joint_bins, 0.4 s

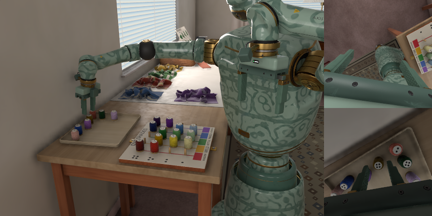R joints 109 51 -102 58 -120 95 -140, 638 -490 72, 7 -13 -99, -87 -49 0, 42. L joints 149 62 -104 123 164 -125 105, 406 271 276, 0 0 -100, 0 -100 0, 110. Torso joints 188. Base. Camera 968 746 524, -47 -81 -35, -86 51 -3

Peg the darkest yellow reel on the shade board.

119 126 130 124 130 119 131 97 128 128 128 128 128 128 128 255 128 128 128 128
